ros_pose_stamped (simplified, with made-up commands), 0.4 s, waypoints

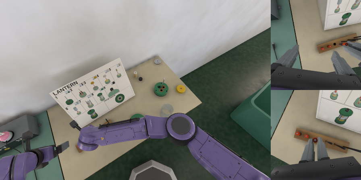R 526 203 125, 33 29 -90, 66 -75 0, 13. L 516 338 191, 34 -7 -94, -21 -98 0, 94. Base. Camera 325 -9 814, 44 -16 -88, -40 -92 -3
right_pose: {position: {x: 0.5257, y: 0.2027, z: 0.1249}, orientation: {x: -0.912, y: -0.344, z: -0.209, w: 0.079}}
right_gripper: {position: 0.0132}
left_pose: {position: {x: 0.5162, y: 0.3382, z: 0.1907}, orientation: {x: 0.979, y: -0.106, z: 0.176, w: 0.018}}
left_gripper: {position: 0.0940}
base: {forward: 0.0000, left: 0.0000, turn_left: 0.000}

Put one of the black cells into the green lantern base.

right_pose: {position: {x: 0.5310, y: 0.1029, z: 0.1721}, orientation: {x: -0.941, y: -0.257, z: -0.213, w: 0.056}}
right_gripper: {position: 0.0000}
left_pose: {position: {x: 0.5161, y: 0.3378, z: 0.1909}, orientation: {x: 0.979, y: -0.105, z: 0.176, w: 0.018}}
